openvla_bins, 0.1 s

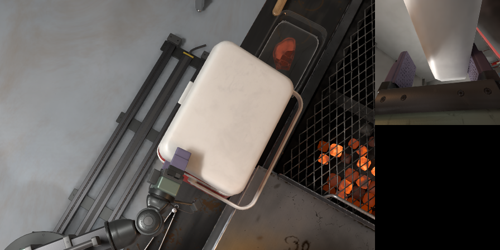R -24 82 1236, 38 -88 27, -26 18 95, 80. Camera 1604, 0 -23 -97

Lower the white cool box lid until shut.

124 126 134 118 135 144 217
